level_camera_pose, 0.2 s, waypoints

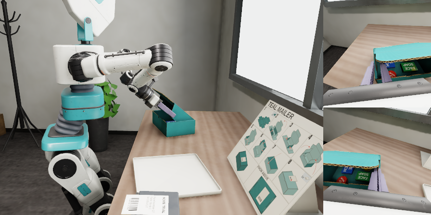R 61 349 1172, 72 65 24, 29 3 -96, 2. L -10 348 1385, 73 65 24, 33 -3 -94, 20. Base. Camera 1249, 0 26 97, 100 -1 0
R515587543572565524529503404002 L498587596573565524533497406020 B500500500

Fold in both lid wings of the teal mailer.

R515587543573564524529503404000 L493583595564574523536498407020
